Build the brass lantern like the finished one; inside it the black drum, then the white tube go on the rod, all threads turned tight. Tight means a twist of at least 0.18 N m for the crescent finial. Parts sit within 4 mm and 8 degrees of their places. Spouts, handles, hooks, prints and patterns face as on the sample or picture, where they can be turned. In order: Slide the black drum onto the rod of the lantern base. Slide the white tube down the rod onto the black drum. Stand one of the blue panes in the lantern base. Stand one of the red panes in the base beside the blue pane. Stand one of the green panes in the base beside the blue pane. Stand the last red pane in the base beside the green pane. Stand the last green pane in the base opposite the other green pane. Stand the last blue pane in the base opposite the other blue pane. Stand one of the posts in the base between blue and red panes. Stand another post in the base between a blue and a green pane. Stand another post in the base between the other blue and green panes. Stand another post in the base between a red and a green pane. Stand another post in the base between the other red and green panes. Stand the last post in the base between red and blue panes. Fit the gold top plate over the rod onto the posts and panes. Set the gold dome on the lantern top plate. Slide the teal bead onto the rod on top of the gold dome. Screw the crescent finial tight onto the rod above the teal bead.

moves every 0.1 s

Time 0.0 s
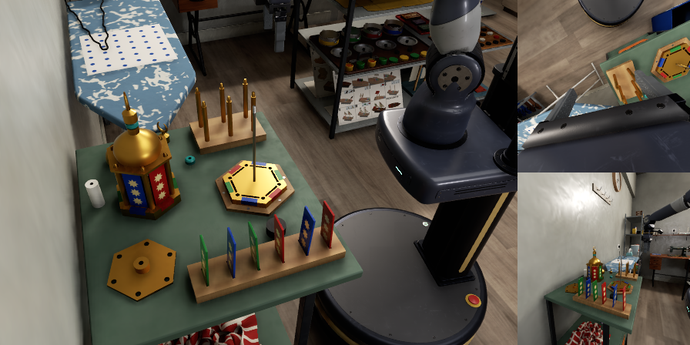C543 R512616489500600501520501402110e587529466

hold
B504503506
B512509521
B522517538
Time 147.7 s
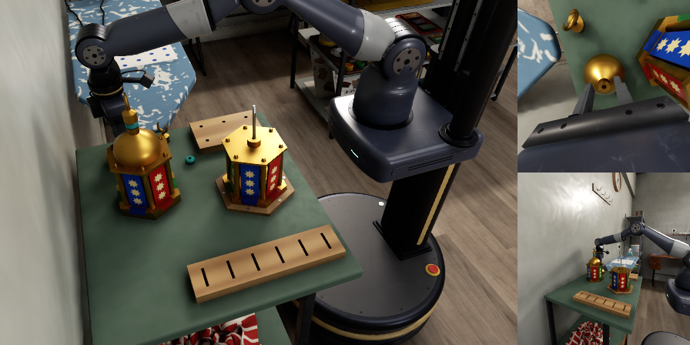C543 R424657443500600501552501415038e503574460

hold
hold
R501499501500500500462
hold
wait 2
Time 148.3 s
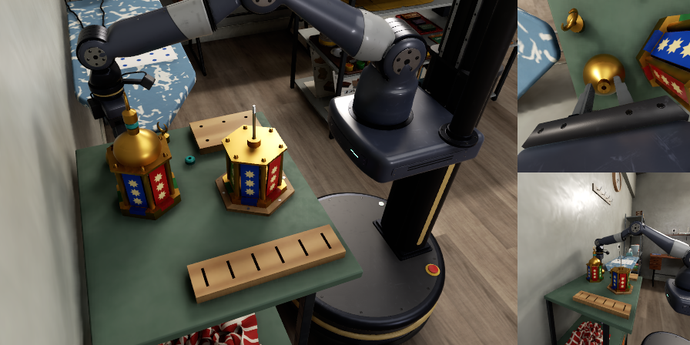C543 R424658443500600501552501415038e503574460

hold
hold
hold
hold
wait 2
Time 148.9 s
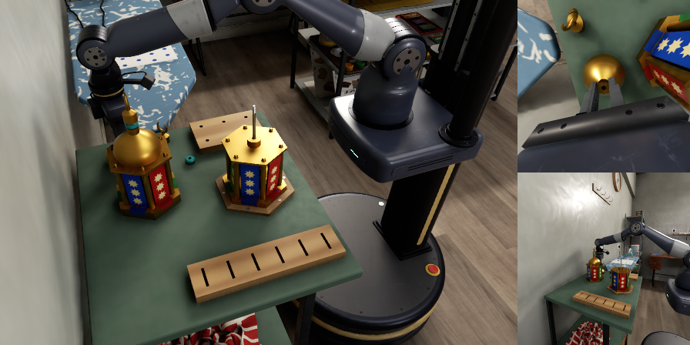C543 R424658443500600501552501415021e503574460

R501488500
R501476500
R502462500500499500500
R504454500500497500500
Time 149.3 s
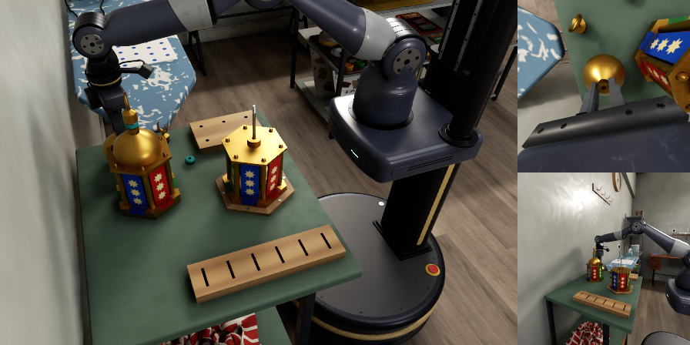C543 R424649443500600501553501415021e505571461

R507449500500495500500
R511451500500494500500
R515456499500494500500
R518461499500494500500
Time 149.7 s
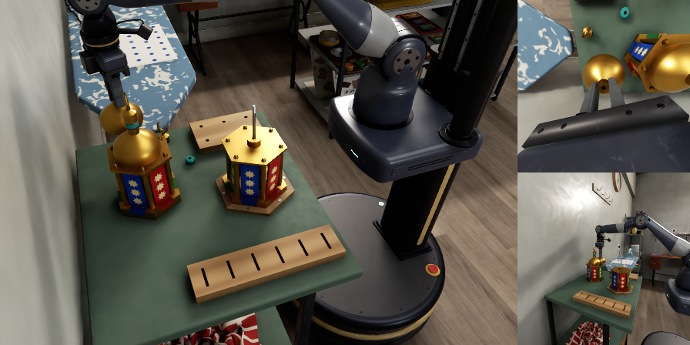C543 R428628443499600501560501420021e511562461

R522466499500494500500
R525470498500494500500
R530474497500494500500
R534479497500494499500
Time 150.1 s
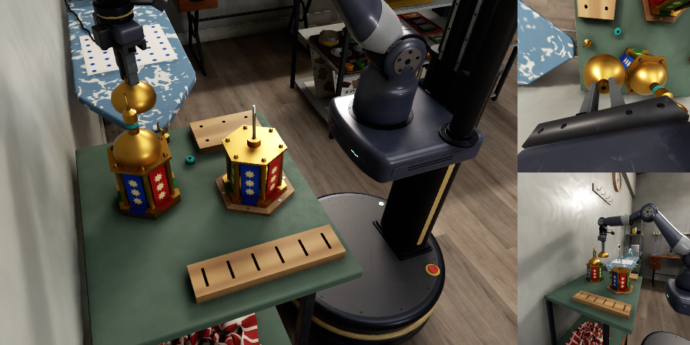C543 R439615442499600501567501425021e521551462

R540482497500494499500
R545484496500493500500
R549484495500492500500
R551484493500492500500
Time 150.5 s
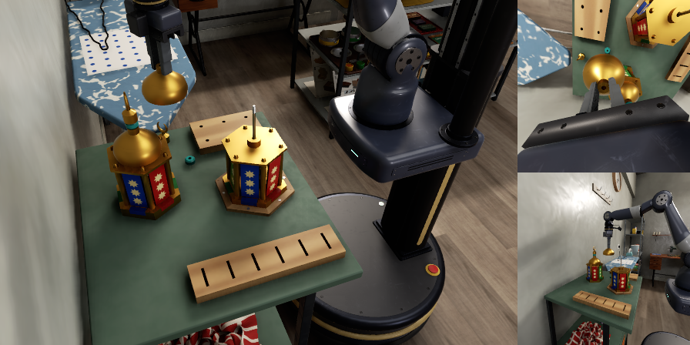C543 R458609439499600501574501433021e538538464

R552484491500492499500
R552483489500492499500
R549484486500492499500
R547484482499493500500
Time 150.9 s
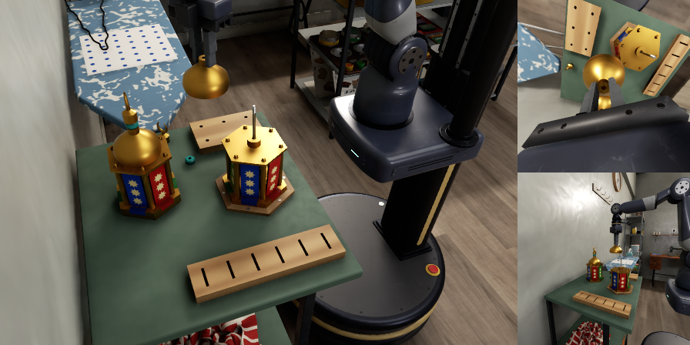C543 R479602434499600501582501442021e556530467

R542485477499493500500
R538487473500494499500
R532494473500496499500
R527502477
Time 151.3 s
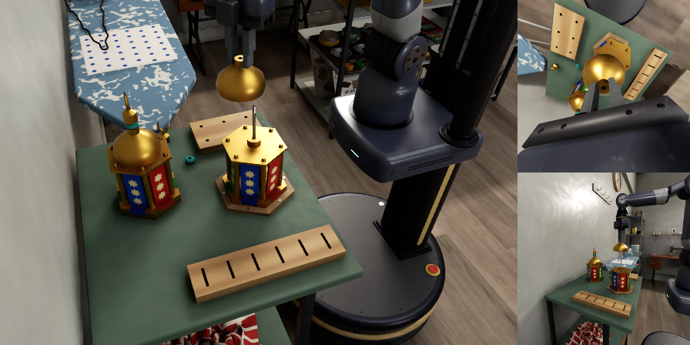C543 R496597423499600501586501449021e566528468

R517514486500499500500
R507525494
R501530498
R500528500
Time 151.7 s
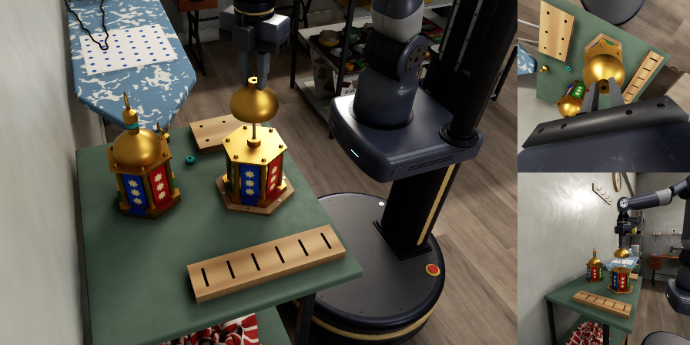C543 R500607419499600501587501450021e567528467

R500517501
R500507501
R500501501
hold
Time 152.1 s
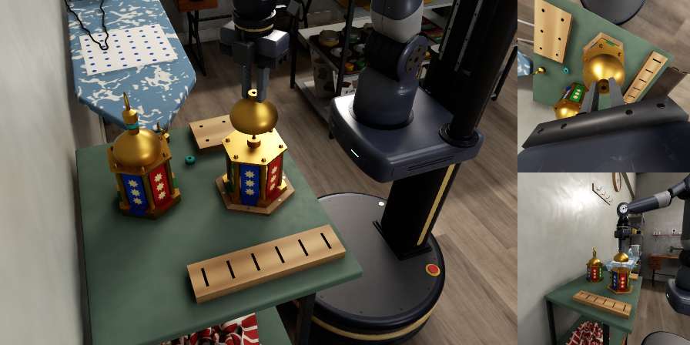C543 R500612419499600501587501450021e566528466

R500500501
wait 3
R501500501499500500500
R501502501
R500504502499500500500
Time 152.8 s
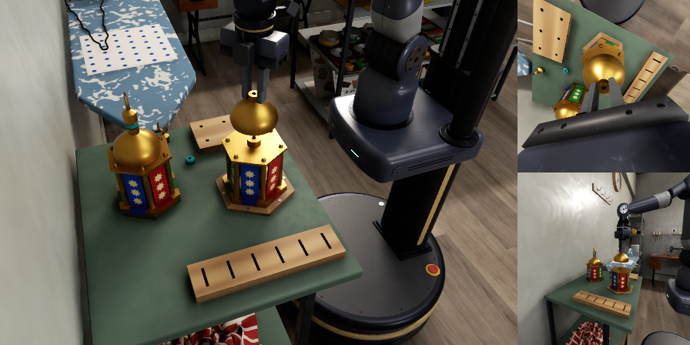C543 R500612419499600500587501450021e566528467

R500505501
R500505501
R501504501
R501503501
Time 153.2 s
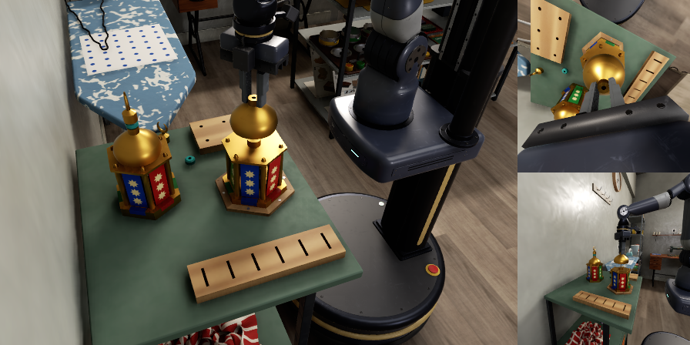C543 R500615419499600500587500450021e565528466

hold
R500500501
hold
hold
R500508500
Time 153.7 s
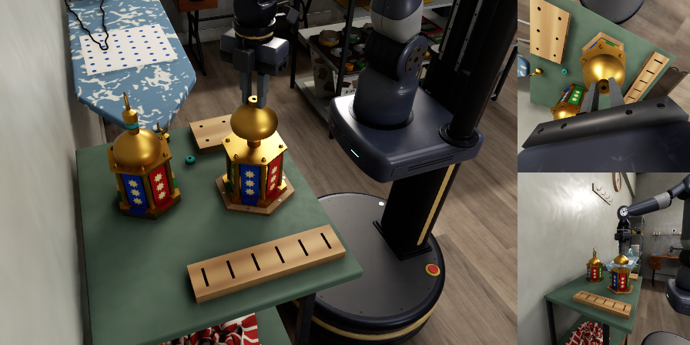C543 R500615419499600500587500450021e565528466

R500516500
R500521501
R500521501
R500516501
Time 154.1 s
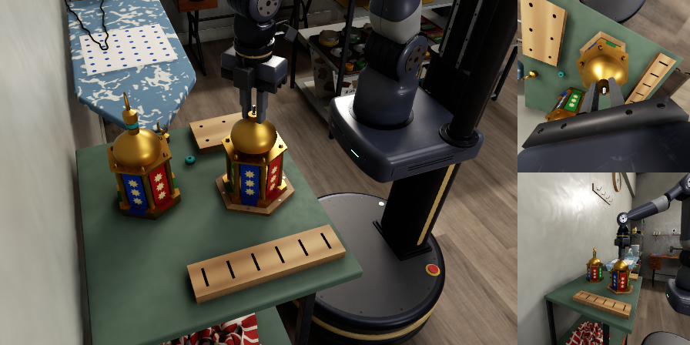C543 R500625419500600500587500450021e562529464

R501509501
hold
R500500501
hold
hold
